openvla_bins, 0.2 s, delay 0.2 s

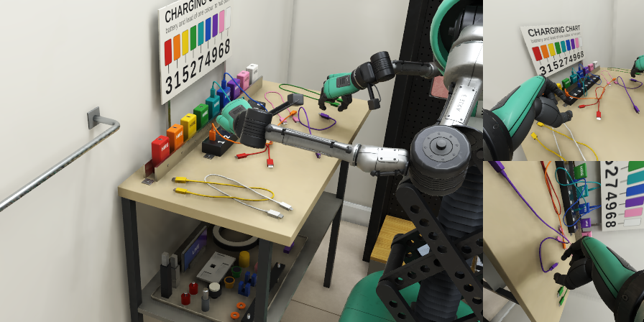R 265 -156 1674, 1 43 90, -100 -7 4, 19, tips 15 23 125, 15 71 126, 6 43 74, -10 41 65, -22 39 60. L 16 -72 1297, 16 39 91, 52 75 -41, 14, tips 15 -26 125, 15 -68 125, 6 -44 74, -10 -40 66, -22 -39 60. Base. Camera 744, 4 -87 -50

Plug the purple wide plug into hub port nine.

128 128 128 128 128 128 50 128 128 128 128 128 128 128 128 128 128 128 128 128 128 128 128 128 128 128 128 128 37 128 128 128 128 128 128 128 128 128 128 128 128 128 128 128 128 128 128
